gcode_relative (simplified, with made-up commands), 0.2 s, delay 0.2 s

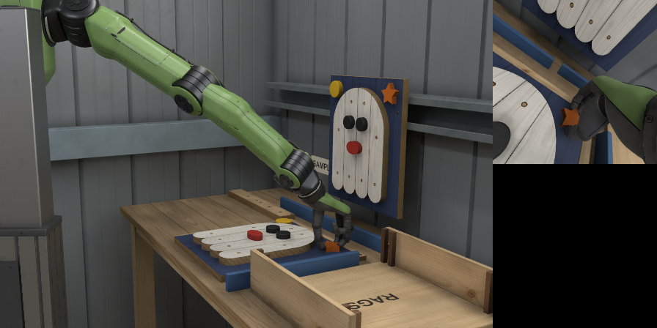R -27 -762 34, 0 -2 -100, 45 -89 2, 32, tips 15 23 124, 24 70 125, 6 70 125, -10 40 66. Base. Camera -1381 -568 486, 98 0 -19, 0 -100 0

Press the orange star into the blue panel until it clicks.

G91 G1 X0.0 Y0.0 Z0.0 A0.0 B0.0 C0.0 S13.4
M100 (thumb) 0.9 14.5 -3.8
M100 (index) -0.7 -6.4 -1.7
M100 (middle) 0.0 -7.4 -2.9
M100 (ring) 0.0 0.0 -3.1
